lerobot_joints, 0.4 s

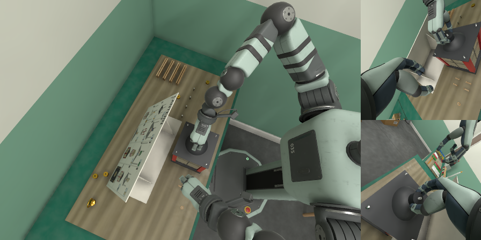R joints 127 33 56 114 28 -17 -75, 443 -33 224, 0 -1 -100, 26 97 -1, 28, tips 13 18 104, 20 58 105, 5 59 105, -9 36 47. L joints 162 29 22 124 14 -13 -42, 455 140 290, 1 0 -100, -78 63 0, 39, tips 13 -14 104, 20 -66 105, 6 -66 105, -8 -34 55. Torso joints 728. Base. Camera 540 168 880, -2 -39 -92, -99 -14 8
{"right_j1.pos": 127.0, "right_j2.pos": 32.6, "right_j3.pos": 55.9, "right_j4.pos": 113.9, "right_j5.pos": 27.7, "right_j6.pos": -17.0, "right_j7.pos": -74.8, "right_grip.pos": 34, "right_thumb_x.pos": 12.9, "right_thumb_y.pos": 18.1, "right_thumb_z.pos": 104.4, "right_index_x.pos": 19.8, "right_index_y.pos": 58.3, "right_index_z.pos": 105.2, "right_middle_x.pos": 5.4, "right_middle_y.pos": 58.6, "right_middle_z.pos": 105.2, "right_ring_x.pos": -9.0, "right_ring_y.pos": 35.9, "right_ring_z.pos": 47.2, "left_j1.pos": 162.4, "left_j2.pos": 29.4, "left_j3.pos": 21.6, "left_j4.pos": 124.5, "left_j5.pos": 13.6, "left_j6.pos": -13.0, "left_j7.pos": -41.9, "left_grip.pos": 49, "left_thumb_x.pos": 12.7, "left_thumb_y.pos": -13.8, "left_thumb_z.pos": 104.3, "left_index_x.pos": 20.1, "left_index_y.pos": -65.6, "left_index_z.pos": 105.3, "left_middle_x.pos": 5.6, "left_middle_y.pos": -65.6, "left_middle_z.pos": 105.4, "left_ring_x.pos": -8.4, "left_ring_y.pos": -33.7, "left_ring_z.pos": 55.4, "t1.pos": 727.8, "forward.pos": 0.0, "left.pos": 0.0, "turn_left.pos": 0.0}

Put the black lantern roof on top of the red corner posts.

{"right_j1.pos": 126.3, "right_j2.pos": 32.4, "right_j3.pos": 55.5, "right_j4.pos": 114.0, "right_j5.pos": 27.2, "right_j6.pos": -16.1, "right_j7.pos": -75.2, "right_grip.pos": 16, "right_thumb_x.pos": 13.1, "right_thumb_y.pos": 24.1, "right_thumb_z.pos": 103.4, "right_index_x.pos": 19.8, "right_index_y.pos": 56.3, "right_index_z.pos": 105.1, "right_middle_x.pos": 5.4, "right_middle_y.pos": 55.5, "right_middle_z.pos": 104.1, "right_ring_x.pos": -9.0, "right_ring_y.pos": 35.9, "right_ring_z.pos": 47.1, "left_j1.pos": 162.4, "left_j2.pos": 29.4, "left_j3.pos": 21.6, "left_j4.pos": 124.4, "left_j5.pos": 13.6, "left_j6.pos": -13.0, "left_j7.pos": -41.9, "left_grip.pos": 49, "left_thumb_x.pos": 12.5, "left_thumb_y.pos": -14.0, "left_thumb_z.pos": 104.2, "left_index_x.pos": 20.6, "left_index_y.pos": -65.6, "left_index_z.pos": 104.8, "left_middle_x.pos": 5.7, "left_middle_y.pos": -65.7, "left_middle_z.pos": 105.4, "left_ring_x.pos": -8.4, "left_ring_y.pos": -34.0, "left_ring_z.pos": 55.2, "t1.pos": 727.7, "forward.pos": 0.0, "left.pos": 0.1, "turn_left.pos": 0.0}
